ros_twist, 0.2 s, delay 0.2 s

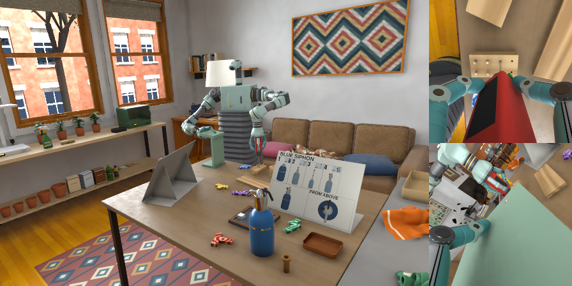R 501 -3 234, 17 98 -12, 13 -14 -98, 8, tips 0 -22 146, 1 5 144, -8 4 142. L 563 356 175, 1 3 -100, 94 34 2, 38, tips 0 24 145, 21 -19 145, -28 -6 145. Base. Camera 2244 937 705, -85 -46 -26, -46 89 -7

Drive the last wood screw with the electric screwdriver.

right_twist: {linear: {x: 0.000, y: 0.000, z: 0.000}, angular: {x: 0.00, y: 0.00, z: 0.00}}
right_gripper: {position: 0.044}
right_thumb: {thumb_x: 0.000, thumb_y: 0.000, thumb_z: 0.000}
right_index: {index_x: 0.000, index_y: 0.000, index_z: 0.000}
right_middle: {middle_x: 0.000, middle_y: 0.000, middle_z: 0.000}
left_twist: {linear: {x: -0.001, y: 0.002, z: 0.028}, angular: {x: 0.00, y: 0.00, z: 0.00}}
left_gripper: {position: 0.024}
left_thumb: {thumb_x: 0.000, thumb_y: 0.000, thumb_z: 0.000}
left_index: {index_x: 0.000, index_y: 0.000, index_z: 0.000}
left_middle: {middle_x: 0.000, middle_y: 0.000, middle_z: 0.000}
cmd_vel: {linear: {x: 0.000, y: 0.000}, angular: {z: 0.00}}
